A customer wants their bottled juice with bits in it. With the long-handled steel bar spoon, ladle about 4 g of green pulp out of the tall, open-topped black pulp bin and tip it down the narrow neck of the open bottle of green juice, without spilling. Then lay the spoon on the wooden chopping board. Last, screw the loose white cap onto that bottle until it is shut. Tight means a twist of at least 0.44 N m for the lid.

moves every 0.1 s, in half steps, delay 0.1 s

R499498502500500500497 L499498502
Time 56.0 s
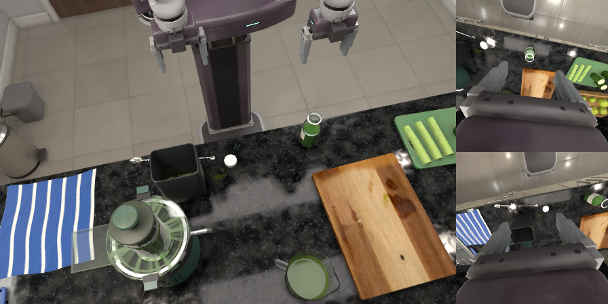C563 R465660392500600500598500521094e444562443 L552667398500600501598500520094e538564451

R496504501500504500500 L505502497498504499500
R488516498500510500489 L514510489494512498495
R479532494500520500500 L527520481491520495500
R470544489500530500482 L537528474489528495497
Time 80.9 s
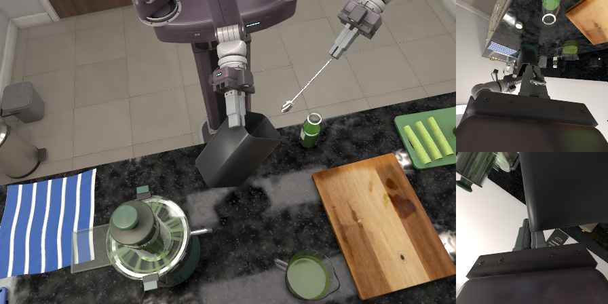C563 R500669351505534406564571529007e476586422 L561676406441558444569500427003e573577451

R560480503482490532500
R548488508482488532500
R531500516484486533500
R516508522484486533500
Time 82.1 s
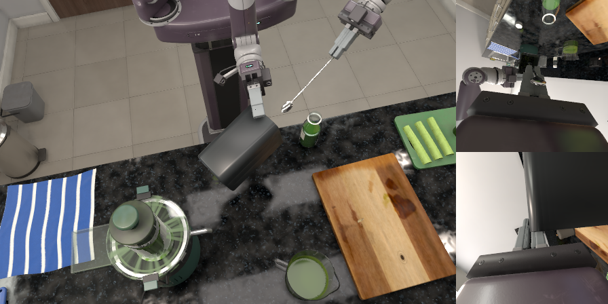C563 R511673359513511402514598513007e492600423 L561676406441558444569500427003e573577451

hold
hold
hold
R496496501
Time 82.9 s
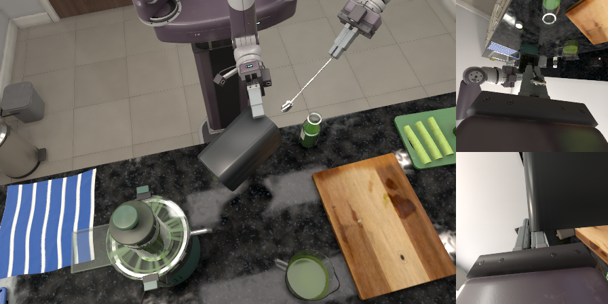C563 R511673359513511401514598513007e492600423 L560675406441558444569500427003e573577451

hold
L493502494500502500500
L486506483502506501500
L476510468504510501500
L466516454504512499500
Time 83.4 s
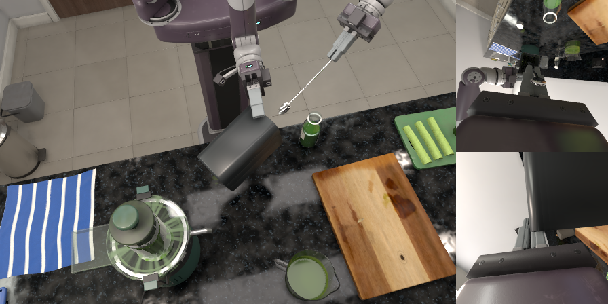C563 R511673359513511401514598513007e492600423 L559677404439558446566501425003e573577449

L451520448502510499500
L439524446502504499500
L432524448503500497500
L428524449
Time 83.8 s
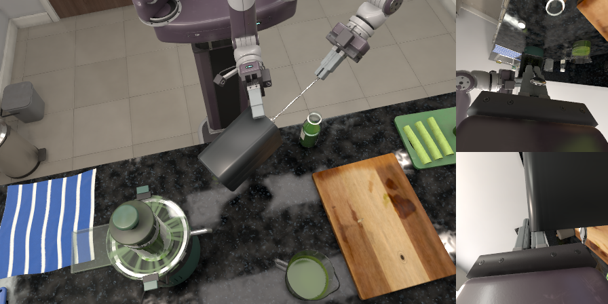C563 R511673358513511401514598513007e492600423 L549682392436560452562503421003e570580438

L430524450501500498500
L433524453501500498500
L439524454
L442522457
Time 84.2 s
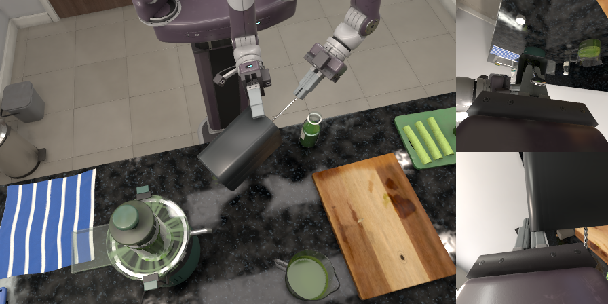C563 R511673359513511401514598513007e492600423 L535688382437562453562503421003e562584427

L446522463
L452520467
L463514476
L475508486
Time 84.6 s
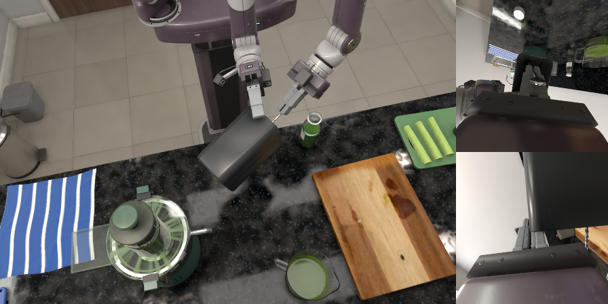C563 R511673359513511401514598513007e492600423 L525693373438562453562503421003e555588419

L487502494
hold
hold
hold
hold
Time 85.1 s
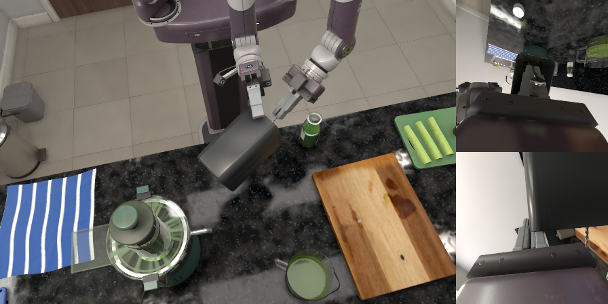C563 R511673359513511401514598513007e492600423 L523693372438562453562503422003e553589417

hold
L496498501
L494500500
L492500498
L492500498
L492500498
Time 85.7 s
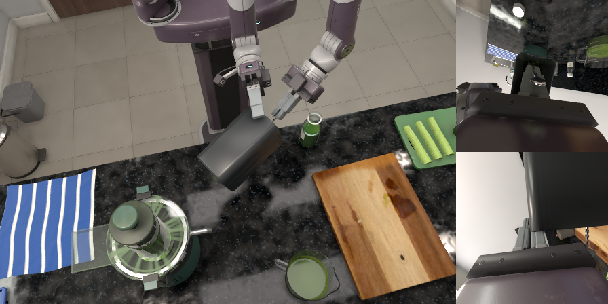C563 R511673359513511401514598513007e492600423 L522694371438562453562503422003e552590416

L492500498
L492500498
L492500498
L492500498
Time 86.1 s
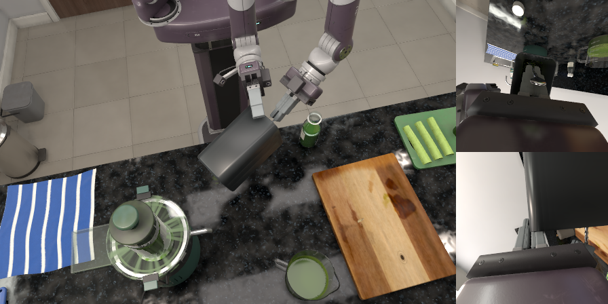C563 R511673359513511401514598513007e492600423 L521694370438562453562503422003e551590415

L492498498
L492498500
L492500498
L492500498
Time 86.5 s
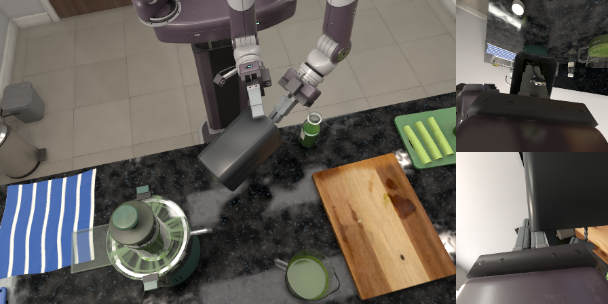C563 R511673359513511401514598513007e492600423 L520694370438562453562503422003e551590415

L492500498
L492500498
L492500498
L492498498
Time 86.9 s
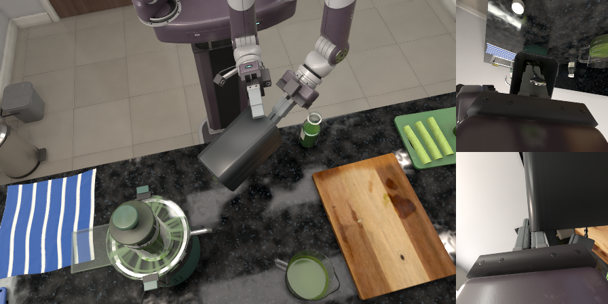C563 R511673359513511401514598513007e492600423 L518695369438562453562503422003e550591414

L492498498
L492500498
L499498504
L501498504
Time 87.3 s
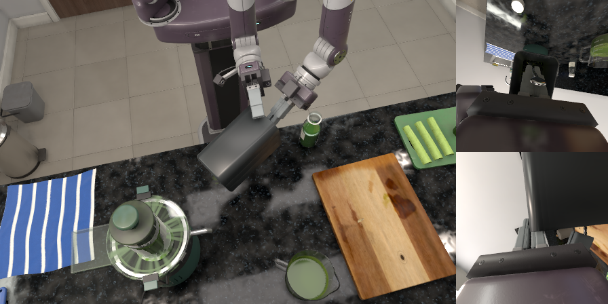C563 R511673358513511401514598512007e492600423 L517695368438562453562503421003e549591414

R497498503
hold
hold
hold
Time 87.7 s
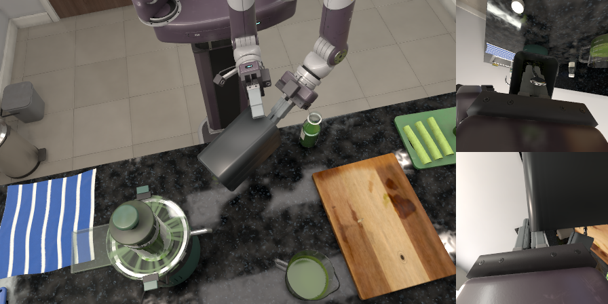C563 R511673359513511401514598513007e492600423 L518695368438562453562503422003e549591414

hold
hold
L499498502497500503500
L501500502494500507500
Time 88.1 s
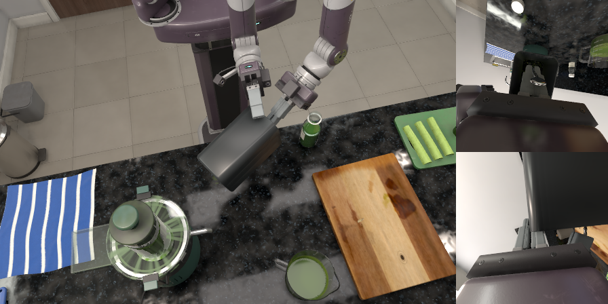C563 R511673359513511401514598513007e492600423 L518695368438562453562503421003e549591414

L501500502491500510500
L499500502491500510500
L497500503488500511500
L497502503488500513500
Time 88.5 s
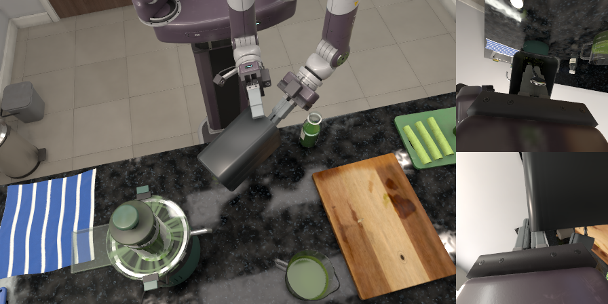C563 R511673359513511401514598513007e492600423 L518695368434556450562502421003e552594412

L498502501488500513500
L498500501488500511500
L496500501488500511500
L496500499488500511500
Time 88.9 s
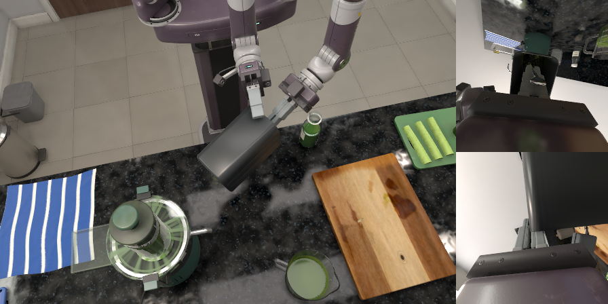C563 R511673359513511401514598513007e492600423 L518696368430546445562501421003e556600410

L503494503489502507500
L512486508492502500500
L523478515495504490500
L528472519496506484500
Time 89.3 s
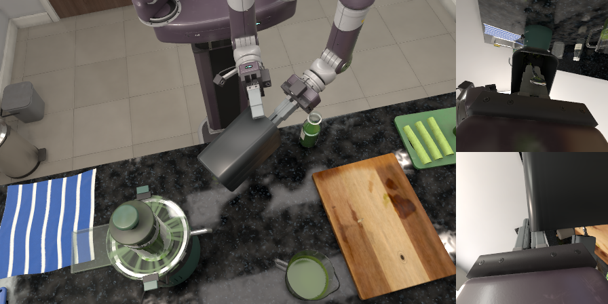C563 R511673358513511401514598513007e492600423 L519695368427538443561498421003e559603409

L531472522501506484500
L530478524503502489500
L532490533508496500500
L533502543515492513500
